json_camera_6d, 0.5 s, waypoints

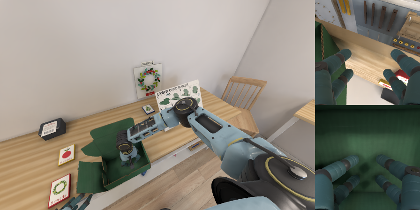R -155 323 619, -2 75 66, -90 28 -34, 25, tips 18 -21 131, 19 21 131, -19 20 131, -19 -21 131. L -345 423 471, -3 7 100, -81 58 -7, 60, tips 19 43 134, 19 -33 134, -19 -32 134, -19 35 134. Base. Camera 1462, 0 -77 -64
{"right": {"position": [-0.155, 0.323, 0.619], "rotation": [0.441, 0.602, -0.666, -0.897, 0.278, -0.343], "gripper": 0.025, "thumb": [0.018, -0.021, 0.131], "index": [0.019, 0.021, 0.131], "middle": [-0.019, 0.020, 0.131], "ring": [-0.019, -0.021, 0.131]}, "left": {"position": [-0.345, 0.423, 0.471], "rotation": [0.586, 0.810, -0.034, -0.810, 0.583, -0.065], "gripper": 0.060, "thumb": [0.019, 0.043, 0.134], "index": [0.019, -0.033, 0.134], "middle": [-0.019, -0.032, 0.134], "ring": [-0.019, 0.035, 0.134]}, "base": [0.000, 0.000, 0.000]}

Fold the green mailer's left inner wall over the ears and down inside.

{"right": {"position": [-0.153, 0.330, 0.626], "rotation": [0.440, 0.608, -0.661, -0.898, 0.275, -0.345], "gripper": 0.041, "thumb": [0.019, -0.030, 0.133], "index": [0.019, 0.027, 0.132], "middle": [-0.019, 0.021, 0.131], "ring": [-0.019, -0.021, 0.131]}, "left": {"position": [-0.321, 0.361, 0.472], "rotation": [0.513, 0.770, -0.379, -0.855, 0.499, -0.144], "gripper": 0.082, "thumb": [0.019, 0.049, 0.131], "index": [0.019, -0.048, 0.131], "middle": [-0.019, -0.050, 0.131], "ring": [-0.019, 0.047, 0.131]}, "base": [0.000, 0.000, 0.000]}
